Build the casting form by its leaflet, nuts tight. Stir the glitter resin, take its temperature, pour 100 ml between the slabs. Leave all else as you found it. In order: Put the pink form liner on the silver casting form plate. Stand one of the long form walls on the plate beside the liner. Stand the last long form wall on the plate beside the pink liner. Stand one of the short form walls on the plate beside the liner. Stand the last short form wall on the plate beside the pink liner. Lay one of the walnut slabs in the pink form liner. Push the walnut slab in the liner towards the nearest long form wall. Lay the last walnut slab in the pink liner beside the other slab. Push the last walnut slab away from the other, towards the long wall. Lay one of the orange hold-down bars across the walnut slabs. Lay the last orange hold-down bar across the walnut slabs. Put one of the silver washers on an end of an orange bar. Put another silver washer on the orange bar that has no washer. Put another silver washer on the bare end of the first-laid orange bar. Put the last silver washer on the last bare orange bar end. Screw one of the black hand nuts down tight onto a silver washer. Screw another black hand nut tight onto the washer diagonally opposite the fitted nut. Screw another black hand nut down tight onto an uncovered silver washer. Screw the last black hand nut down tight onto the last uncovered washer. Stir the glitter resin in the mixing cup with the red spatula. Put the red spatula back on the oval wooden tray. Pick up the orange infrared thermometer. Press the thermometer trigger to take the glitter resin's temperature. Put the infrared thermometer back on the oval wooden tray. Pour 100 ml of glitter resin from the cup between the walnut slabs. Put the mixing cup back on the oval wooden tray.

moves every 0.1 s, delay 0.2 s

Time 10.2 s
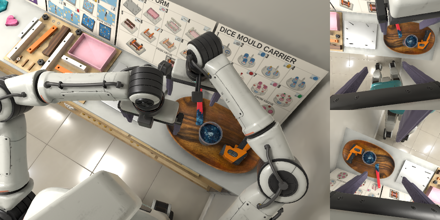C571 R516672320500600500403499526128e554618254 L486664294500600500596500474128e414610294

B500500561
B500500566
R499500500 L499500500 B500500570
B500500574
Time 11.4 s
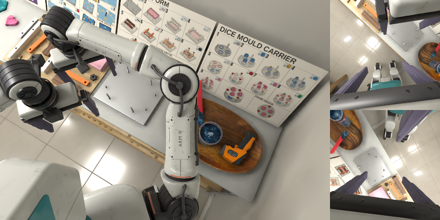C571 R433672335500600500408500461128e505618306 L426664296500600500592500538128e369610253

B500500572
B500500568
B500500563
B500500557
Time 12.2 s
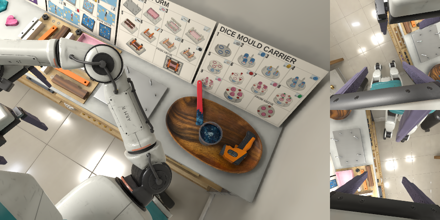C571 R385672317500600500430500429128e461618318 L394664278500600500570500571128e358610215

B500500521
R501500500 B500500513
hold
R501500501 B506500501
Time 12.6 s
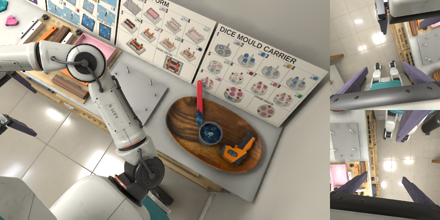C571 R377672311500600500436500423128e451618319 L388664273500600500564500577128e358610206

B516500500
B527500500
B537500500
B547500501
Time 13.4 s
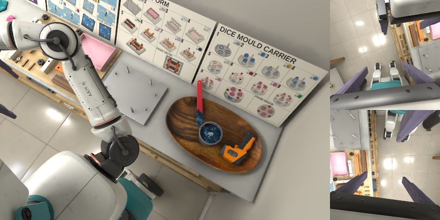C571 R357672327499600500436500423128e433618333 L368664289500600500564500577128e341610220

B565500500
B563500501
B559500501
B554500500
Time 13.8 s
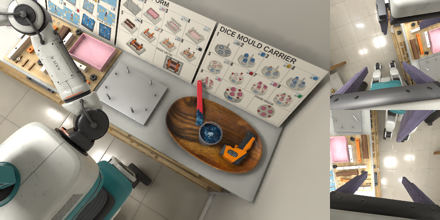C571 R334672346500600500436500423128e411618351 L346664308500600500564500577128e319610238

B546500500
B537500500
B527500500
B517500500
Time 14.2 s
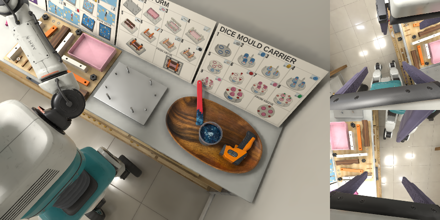C571 R317672360500600500437500423128e392618367 L328664322500600500564500577128e300610253

hold
B501500496
B499500490
B500500483
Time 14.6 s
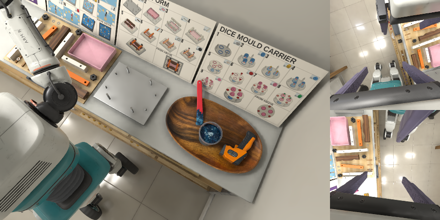C571 R312672364500600500436500423128e386618372 L323664326500600500564500577128e294610259

B500500476
B501500469
L501500500 B501500463
B500500458
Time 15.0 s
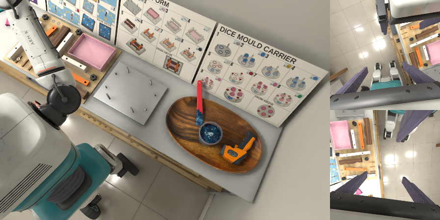C571 R319672368500600500432500427128e392618372 L328664330500600500568500573128e294610263

R501500501 B500500452
L501500500 B500500446
B500500441
B500500436
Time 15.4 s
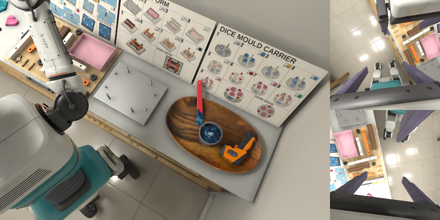C571 R334672377500600500423500437128e406618371 L338664337500600500578500563128e295610275

B500500432
B500500428
B500500425
B500500422
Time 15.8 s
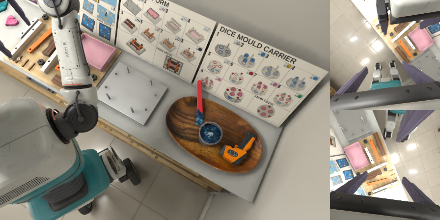C571 R359672386499600500412499453128e427618365 L354664346500600500589500546128e300610293

B500500420
L501500500 B500500419
R501500500 B500500417
B500500416
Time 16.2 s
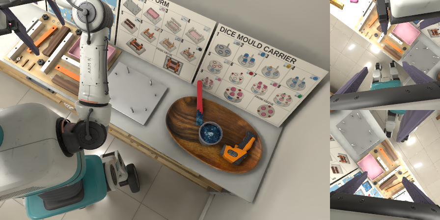C571 R390672389499600500403499476128e451618353 L376664352500600500597500524128e310610313

B500500416
B500500417
B500500418
B500500419
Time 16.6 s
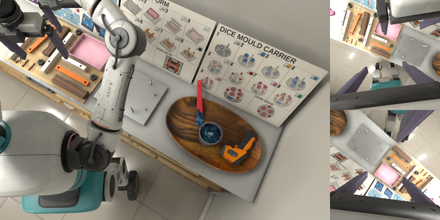C571 R423672385499600500400499501128e473618335 L400664352500600500600500498128e327610331

B500500421
B500500424
B500500428
R499500500 B500500431
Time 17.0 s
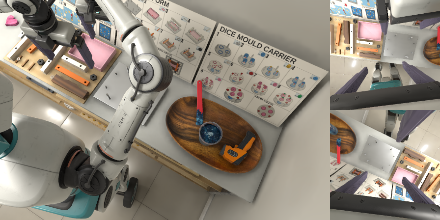C571 R452672373499600500403499526128e489618312 L423664347500600500597500474128e346610344

B500500435
B500500440
B500500445
L499500501 B500500450
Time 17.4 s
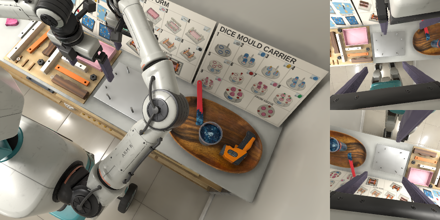C571 R474672357499600500411499545128e497618289 L440664338500600500589500455128e365610352

B500500456
B500500462
R499500501 B500500468
B500500474
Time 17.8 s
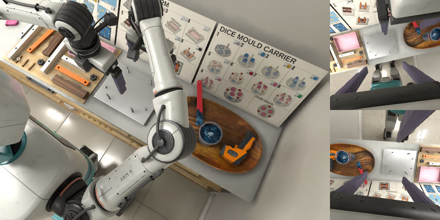C571 R487672344500600501418499558128e501618272 L450664330500600500581500442128e380610354

B500500481
B500500488
R499500501 L499500501 B500500494
hold
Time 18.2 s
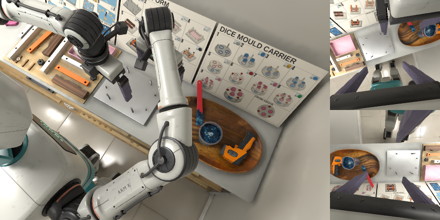C571 R493672337500600501423499563128e501618263 L455664325500600500577500436128e387610355

hold
hold
hold
R510504492500515500460 L482507517500498500460
R521508485500530500460 L464513534500496500460
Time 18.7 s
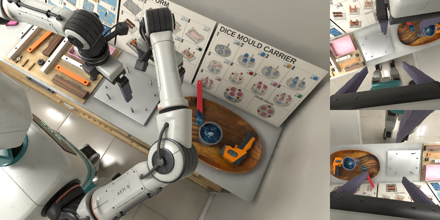C571 R493672336500600500423500564128e501618263 L455664325500600500577500436128e388610355

R524509483500536500460 L457516541500495500460e453509532
R524509483500536500500 L457516540500495500500e452510527
R525510481500536500460 L457516539500496501460e453513524
R525510482500536500460 L458516539500496501460e453516520
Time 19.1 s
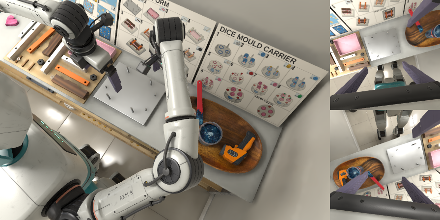C571 R500675331500600501451499587113e504618257 L443669337501600500580500440122e375613365

R524509482500535500460 L458516540500495501460e453518516
R524509482500535500460 L457516540500495501460e453520512
R524509482499536500460 L457515539500495501474e454520508
R524509482499536500480 L458515539501495501500
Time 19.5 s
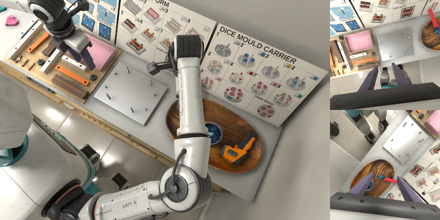C571 R511679323500600501503499600087e508619248 L425676354501600500584499445042e353620375

R524509483500536500500e503500485 L458516540501496501500
R524510483500535500500e503501486 L458516540500496501500
R524509482500535500500 L458516539500495501500
R525510482500536499500e507510486 L458516539501495501500
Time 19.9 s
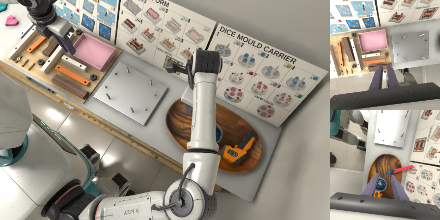C571 R522683315500600500555500583045e510620241 L406683372501600500587500451016e332630378

R525510482500536499500 L458515540501495501500
R524510483500535500500e507512488 L458515540501495501500
R524509483500535500500e507512489 L458516540501495500500
R523509483499533500500 L460515537501496500500
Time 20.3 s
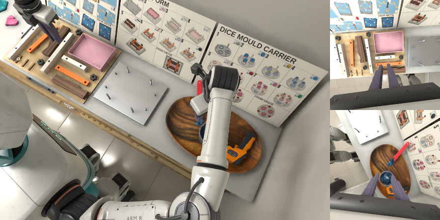C571 R532687307500600500590500543045e512623235 L388690389500600500591500458016e316641375

R514505489499521500500 L475509523500498501500
hold
R501500500500501499500 L501499502
hold
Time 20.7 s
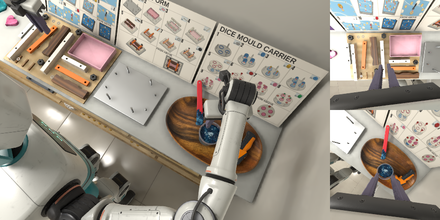C571 R541691301499600500600501499045e514627231 L372696403501600499593499463016e307648371

hold
L513507504501513500500
L526515508501527500500
L531518510500533500500e523492512
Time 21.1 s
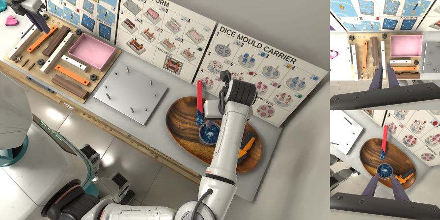C571 R541691301500600500600500498045e514627231 L372695404500600500593500463016e308647372

L531517510500533500500e525492512
L530516509500533500500e525494511
L530518509500533499500
L530518510501533499500
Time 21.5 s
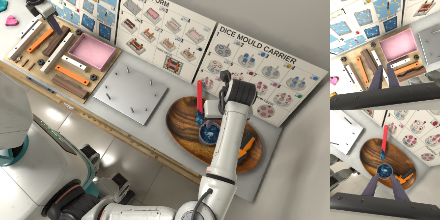C571 R541691301500600500600500498045e514627231 L385702408499600500567500426016e317645377

L530517510501533499500
L530517509500533500500
L530517509500533500500
L531517510501533499500e529502506
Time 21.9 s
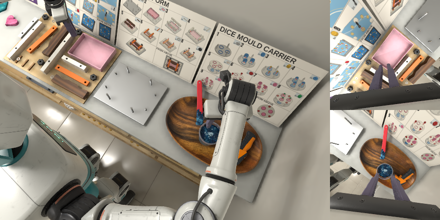C571 R541691301500600500600500499045e514627231 L398710412500600500523500403016e329645381

L529517510501532499500
L526517508501529499500
L522517507501524499500
L513514505501514500500
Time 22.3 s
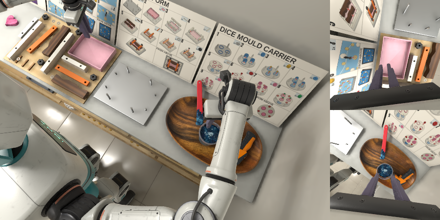C571 R541691301500600500600500499045e514627231 L411718416499600500474499403016e343646384

L505511502501505500500
hold
hold
L499500500500500500500
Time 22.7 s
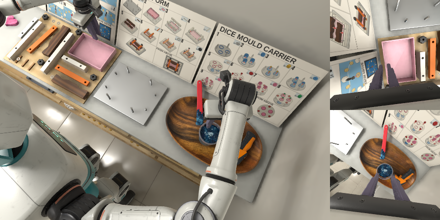C571 R541691301500600500600500499045e514627231 L417724418500600500452500412016e350650385

hold
L500502500
L500510500
L500519500
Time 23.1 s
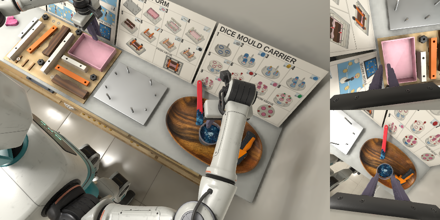C571 R541691301500600500600500499045e514627231 L417725418500600500452500412016e350650385

L499521500
L499518500
L500514500
L500510500
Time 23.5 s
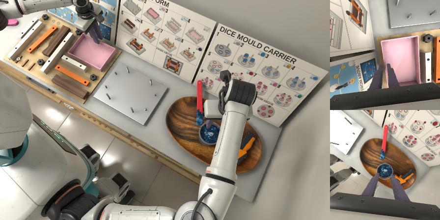C571 R541691301500600500600500499045e514627231 L417732418500600500452500412016e350653385

L500505499
L500502499
hold
L500500500500500500484
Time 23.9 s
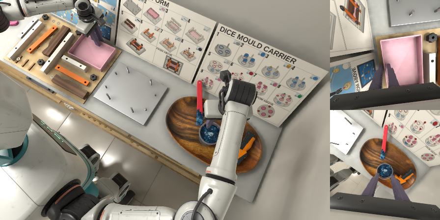C571 R541691301500600500600500499045e514627231 L417736418500600500452500412016e350655386

hold
hold
hold
hold
hold
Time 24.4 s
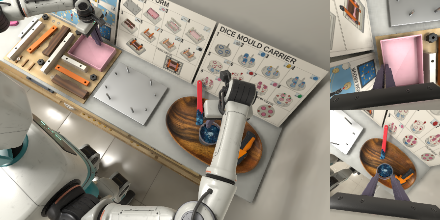C571 R541691301500600500600500499045e514627231 L417736417500600500452500412003e350655386

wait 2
L500491500e501493500
L500480500e499488499
L501466500e498484498
L502459497
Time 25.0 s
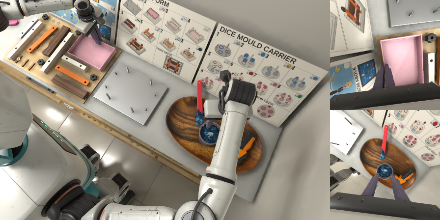C571 R541691301500600500600500499045e514627231 L417733418500600501452500412003e350654386

L511461489
L521469478
L531482467
L538493460499501500500e525492497
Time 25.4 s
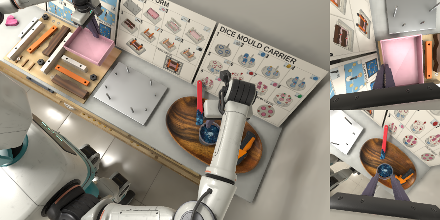C571 R541691301500600500600500499045e514627231 L420717414500600501452501412003e350647385

L540500457e530494496
L541500458e534497495
L541500457e535497493
L541500457e537496490
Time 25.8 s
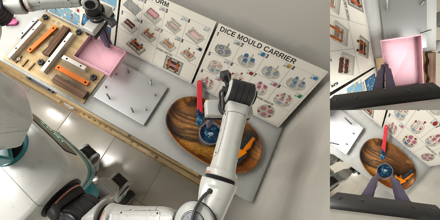C571 R541691301500600500600500499045e514627231 L436715397500600500451500413003e361644383

L541499458500501500500
L540499458
L538501460
L533503465499501499500e532501484
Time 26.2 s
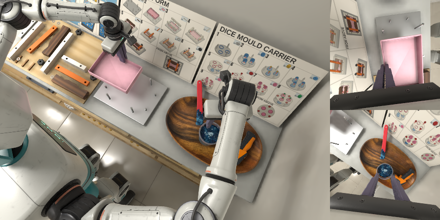C571 R541691301500600500600500499045e514627231 L454715378499600501451500413003e377642379

L520506478
L507507493
L500505500
hold
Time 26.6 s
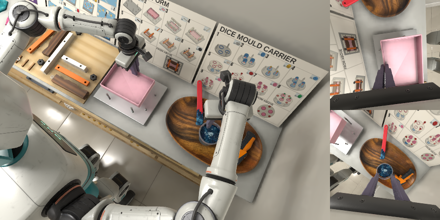C571 R541691301500600500600500499045e514627231 L466717366500600501450500413003e391643373

hold
hold
L500513500
L500527500
L499532500
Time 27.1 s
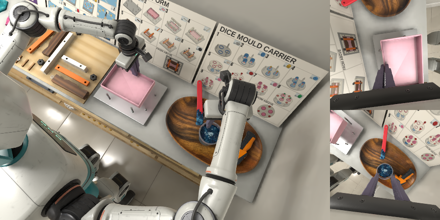C571 R541691301500600500600500499045e514627231 L466718366500600500450500413003e391644373

L500528500
L500520500
L500512500
L500505500e502499499
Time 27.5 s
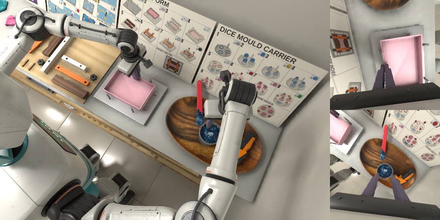C571 R541691301500600500600500499045e514627231 L466730366500600500450500413003e392651374

hold
hold
L499499500500500500510
hold
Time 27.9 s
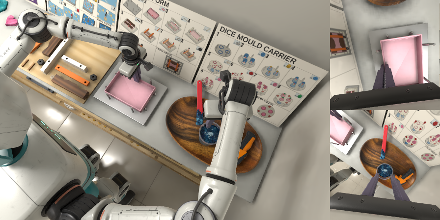C571 R541691301500600500600500499045e514627231 L466733366500600500450500413003e392652373

hold
hold
L500499500
L500491500
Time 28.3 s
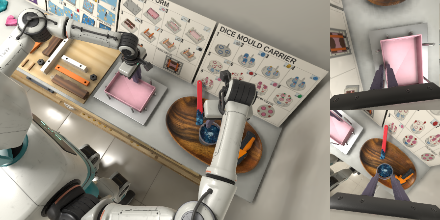C571 R541691301500600500600500499045e514627231 L466733366500600500450500413013e392651373

L500481499
L500471499
L496467501500498500518
L480472508500490500500
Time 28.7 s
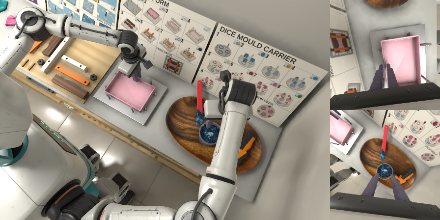C571 R541691301500600500600500499045e514627231 L466729366500600500450500413013e392649373

L461482515500481500500e462484516
L448493520499476500500e452487518
L444500521499474501500
L443504521499473501500
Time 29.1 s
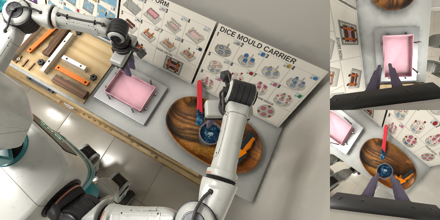C571 R541691301500600500600500499045e514627231 L457717369501600501463501407031e382643377

L442504521500472501500
L441504521500472501500e444500504
L442503521500472501500e444502500
L443503521499473501500e445505496
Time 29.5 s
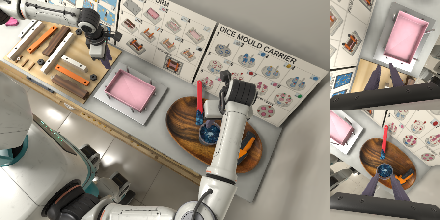C571 R541691301500600500600500499045e514627231 L432718379501600500503500400031e357642383

L442503522499473501500e446507492
L442504521500473501500e447510488
L443503521500473501500e450512485
L443503521500473501500e453514482
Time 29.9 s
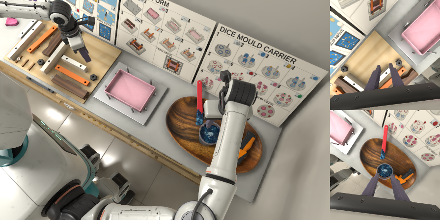C571 R541691301500600500600500499045e514627231 L407719388501600500544500410031e332643382

L443503521500473501500
L446505520500474501500
L452505518500477501500
L471507511500486501500
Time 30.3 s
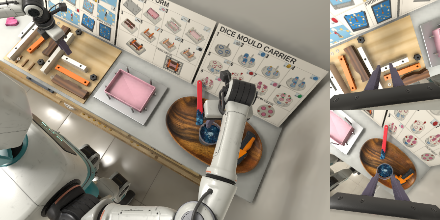C571 R541691301500600500600500499045e514627231 L382721397501600500576500435031e311650374

L490508504
L499505501
hold
L500500500500500500500
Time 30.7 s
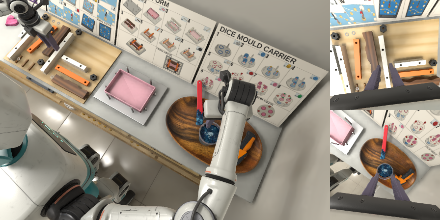C571 R541691301500600500600500499045e514627231 L369723402500600500589500454031e302655368

hold
L500502500
L501510500
L500518500
